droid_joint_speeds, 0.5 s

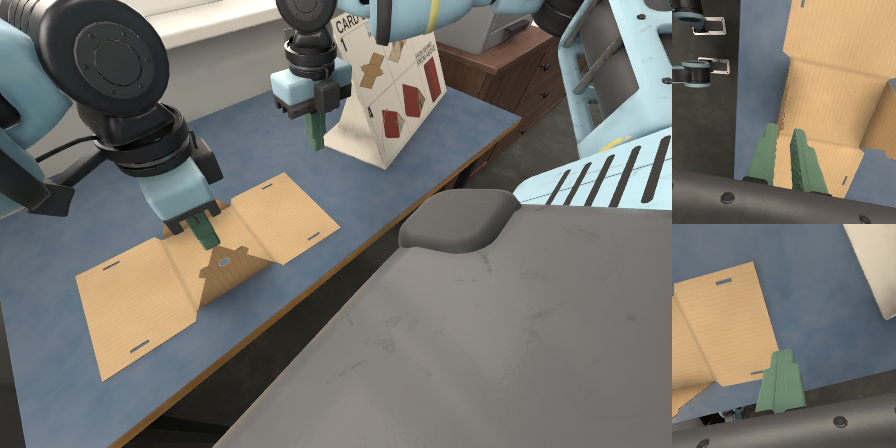R joints -23 121 59 106 106 -84 52, 497 -338 133, 0 1 -100, -17 -99 -1, 0. L joints 136 -3 -90 82 103 -91 165, 455 -99 145, 0 0 -100, 98 -18 0, 15. Torso joints 315. Base. Camera 193 -56 429, 42 -46 -79, -74 -67 0

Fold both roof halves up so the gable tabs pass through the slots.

[-0.06, -0.01, -0.04, 0.03, -0.06, 0.09, 0.01, 1.00, -0.05, 0.32, 0.02, 0.11, -0.06, -0.06, -1.11, 1.00, -0.003, 0.000, 0.000, 0.000]
